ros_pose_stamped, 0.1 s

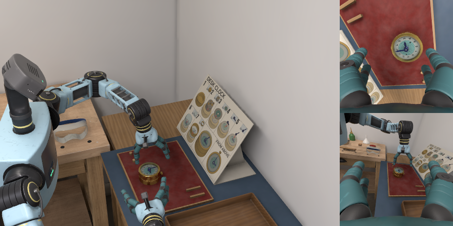R 429 -136 262, -13 99 -7, 97 14 22, 112, tips 19 -66 131, 19 66 131, -19 66 131, -19 -66 131. L 458 204 128, 20 -2 -98, -98 4 -20, 105, tips 19 61 131, 19 -61 131, -19 -61 131, -19 60 132. Base. Camera 438 -1214 1277, 5 83 -56, 100 -6 0
right_pose: {position: {x: 0.4289, y: -0.1361, z: 0.2621}, orientation: {x: -0.419, y: -0.599, z: -0.504, w: 0.460}}
right_gripper: {position: 0.1117}
right_thumb: {thumb_x: 0.0186, thumb_y: -0.0658, thumb_z: 0.1312}
right_index: {index_x: 0.0186, index_y: 0.0657, index_z: 0.1312}
right_middle: {middle_x: -0.0186, middle_y: 0.0657, middle_z: 0.1312}
right_ring: {ring_x: -0.0186, ring_y: -0.0657, ring_z: 0.1312}
left_pose: {position: {x: 0.4579, y: 0.2036, z: 0.1276}, orientation: {x: -0.689, y: 0.718, z: -0.077, w: 0.066}}
left_gripper: {position: 0.1054}
left_thumb: {thumb_x: 0.0185, thumb_y: 0.0609, thumb_z: 0.1310}
left_index: {index_x: 0.0186, index_y: -0.0607, index_z: 0.1312}
left_middle: {middle_x: -0.0186, middle_y: -0.0608, middle_z: 0.1314}
left_ring: {ring_x: -0.0186, ring_y: 0.0603, ring_z: 0.1315}
base: {forward: 0.0000, left: 0.0000, turn_left: 0.000}

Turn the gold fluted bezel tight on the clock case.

right_pose: {position: {x: 0.4284, y: -0.1357, z: 0.2623}, orientation: {x: -0.419, y: -0.599, z: -0.504, w: 0.459}}
left_pose: {position: {x: 0.4862, y: 0.2011, z: 0.1814}, orientation: {x: -0.656, y: 0.685, z: -0.237, w: 0.211}}
left_gripper: {position: 0.1056}
left_thumb: {thumb_x: 0.0185, thumb_y: 0.0611, thumb_z: 0.1311}
left_index: {index_x: 0.0186, index_y: -0.0609, index_z: 0.1314}
left_middle: {middle_x: -0.0186, middle_y: -0.0610, middle_z: 0.1315}
left_ring: {ring_x: -0.0186, ring_y: 0.0607, ring_z: 0.1317}
base: {forward: -0.0001, left: -0.0001, turn_left: 0.000}
